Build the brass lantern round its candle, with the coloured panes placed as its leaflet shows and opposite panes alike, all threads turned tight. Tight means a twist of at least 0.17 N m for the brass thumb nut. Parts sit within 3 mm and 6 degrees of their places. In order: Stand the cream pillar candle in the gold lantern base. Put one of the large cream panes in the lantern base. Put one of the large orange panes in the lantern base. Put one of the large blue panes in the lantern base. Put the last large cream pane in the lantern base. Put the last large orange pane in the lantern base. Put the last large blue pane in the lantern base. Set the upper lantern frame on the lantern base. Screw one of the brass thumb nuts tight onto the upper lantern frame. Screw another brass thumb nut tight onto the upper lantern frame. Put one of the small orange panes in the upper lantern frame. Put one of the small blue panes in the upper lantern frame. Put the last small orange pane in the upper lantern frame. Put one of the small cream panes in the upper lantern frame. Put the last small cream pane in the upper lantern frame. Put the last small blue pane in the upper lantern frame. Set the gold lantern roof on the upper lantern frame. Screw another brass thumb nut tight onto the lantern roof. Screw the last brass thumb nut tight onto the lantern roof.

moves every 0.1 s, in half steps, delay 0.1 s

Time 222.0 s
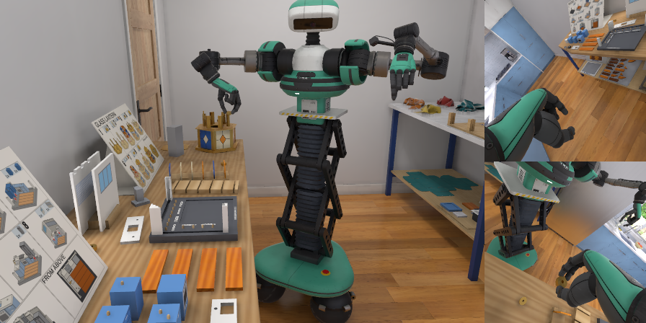C517 R488571647500600500600500494017t516530624i524562625m506562625r490543556l478542551e463525725 L627547570500600500540500592015t515474624i515432625m507457574r490460566l479461560e695530649

B501490436
B501489430
B501489425
B501488422
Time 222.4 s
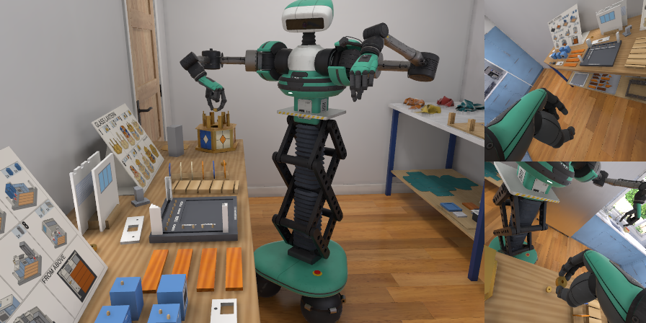C517 R473571669500600500597500475017t516530624i524562625m506562625r490543556l478542551e463525750 L593547567500600500557500582015t515474624i515432625m507457574r490460566l479461560e677530632

B501487421
B500488422
B500488424
B501489428
